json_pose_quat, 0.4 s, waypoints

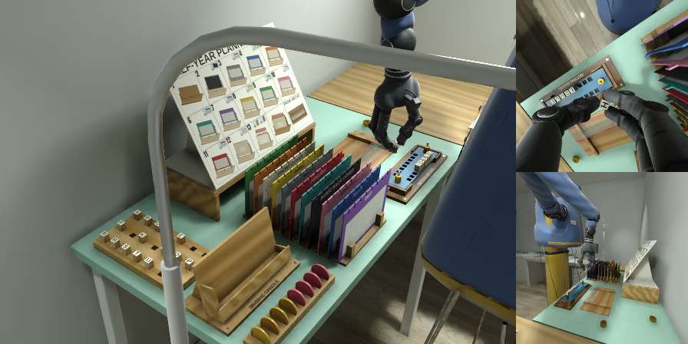R 480 -353 150, -5 -12 -99, 49 86 -13, 5, tips 0 -15 176, 15 12 177, -15 15 178. Base. Camera -74 765 856, 56 -61 -56, -74 -67 0
{"arm": {"position": [0.480, -0.353, 0.150], "rotation": [0.011, -0.255, -0.965, 0.066], "gripper": 0.005, "thumb": [0.000, -0.015, 0.176], "index": [0.015, 0.012, 0.177], "middle": [-0.015, 0.015, 0.178]}, "base": [0.000, 0.000, 0.000]}

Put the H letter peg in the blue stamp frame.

{"arm": {"position": [0.452, -0.419, 0.097], "rotation": [0.032, -0.476, -0.876, 0.071], "gripper": 0.000, "thumb": [0.000, -0.012, 0.175], "index": [0.015, 0.011, 0.176], "middle": [-0.015, 0.010, 0.176]}}
